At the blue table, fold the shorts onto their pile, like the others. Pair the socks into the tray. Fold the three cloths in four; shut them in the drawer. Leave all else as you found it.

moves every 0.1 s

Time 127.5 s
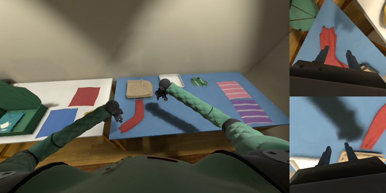C552 R533683381498599514410505457043e634645297 L445685335499599511448490585057e346646254

R464507477497484498503 L470485511503490499500
R465506477498485498500 L472485510503491499500
R465506476497484498504 L472485510502491499500
R465506476497484498500 L472485510502491499500
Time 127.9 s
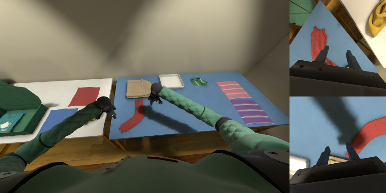C552 R518686371499600510423505437050e627648301 L433679340499599514437488577057e339640251

R465507476497484499500 L472485511503491499496
R466507476497484499500 L473486511503490499500
R467508476498485498504 L475487512503489499493
R466513477498485499500 L477488512503489499500
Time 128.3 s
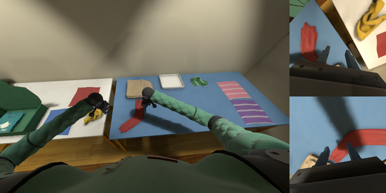C552 R503690361500600506440505420054e618651305 L421674345499598519425487565050e333634247

R467519479497486499500 L480489511503489498496
R469523480497487499500 L481490511503489498500
R469527481497487500500 L480490512503489498497
R474531484497489500500 L480490511503489498500
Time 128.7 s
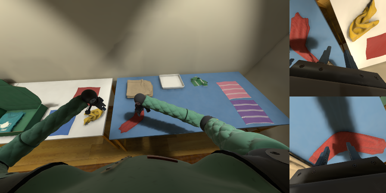C552 R489701353500600501457501410054e607655307 L412670350499597522415487552043e331630244

R480534487498492500500 L481491510503490498500
R489530492499495500500 L485492508503492499500
R498522496e495503500 L490493506502494499500
R502512498 L495495503501496500500
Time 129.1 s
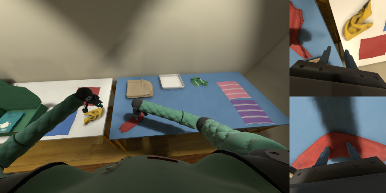C552 R485713351501600500462500407054e603657306 L406667354498597525410488541043e329628242

R502504499 L499498501501499500497
hold
hold
L501498498
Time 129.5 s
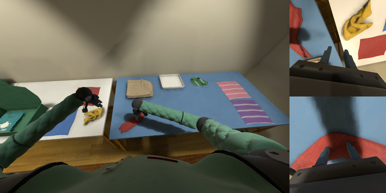C552 R485714351501600500462500407054e602657306 L406667354498597526410487541040e329628242

hold
hold
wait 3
R502499500 L502498500
L503498500
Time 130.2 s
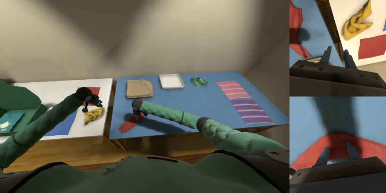C552 R485714351501600500462500407054e603657306 L406667354498597526410487541040e329628242

L502498499
R501498499
hold
R501499499
R501502499
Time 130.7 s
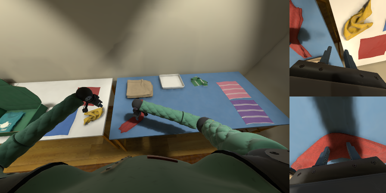C552 R485714351500600500462500407054e603657306 L406667354498597526410487541040e329628242

R501505499
R501506499
R501505499
hold
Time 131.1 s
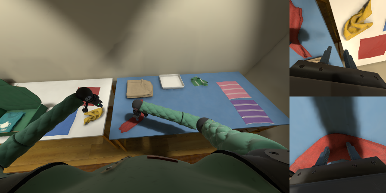C552 R485716351500600500462500407054e603658305 L406667354498597526410487541040e329628242

R501502499
hold
hold
R501502499500500500492
hold
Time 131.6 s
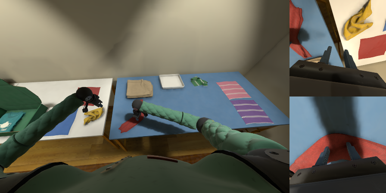C552 R485716351501600500462500407047e602658305 L406667354498597526410487541040e329628243

hold
hold
R502502499500500500492
hold
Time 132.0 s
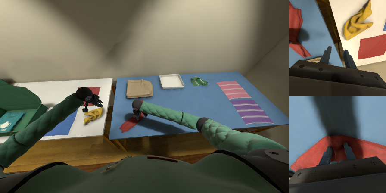C552 R485716351500600500462500407039e602658306 L406667354498597526410487541040e329628243

hold
hold
R501502499500500500492
hold
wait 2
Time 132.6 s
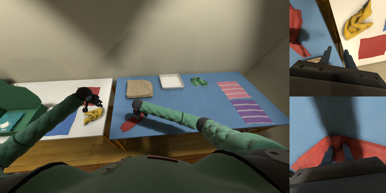C552 R485716351500600500462500407031e602658306 L406667354498597526410487541040e329628243

R501502499500500500492
hold
hold
hold
R502502499500500500492
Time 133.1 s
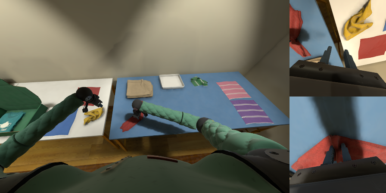C552 R485716351500600500462500407016e602658306 L406667354498597526410487541040e329628243

hold
hold
hold
R501502498500500500493
hold
